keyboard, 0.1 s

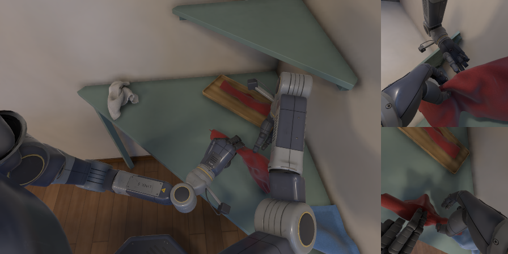R 184 631 379, -41 79 -46, 52 62 59, 45, tips 15 17 124, 23 77 125, 6 77 125, -10 40 66, -21 39 59. L 120 642 386, 56 53 63, -35 85 -40, 10, tips 15 -31 125, 24 -56 126, 7 -55 126, -10 -43 56, -22 -42 51. Base. Camera 776, -4 81 59, 100 5 0

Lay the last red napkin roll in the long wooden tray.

R> d2 r3 w1 i1 l1 x1 L> x10
